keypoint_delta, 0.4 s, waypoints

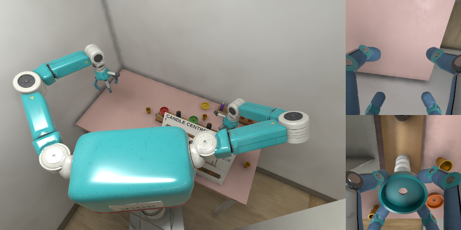R 307 1015 559, 0 100 0, 95 0 32, 53, tips 0 -33 123, 32 0 122, 0 33 123, -34 0 123. L -356 842 738, 0 100 1, 47 1 -88, 78, tips 0 45 123, 45 0 123, 0 -45 123, -45 0 123. Base. Camera 1177, 0 84 54, 100 0 0

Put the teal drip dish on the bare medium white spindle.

R500526500514500506485500496t500517494i477500492m498477491r524500492 L500500499502500497498499505t500500500i500500500m500499500r500500500 B500500500
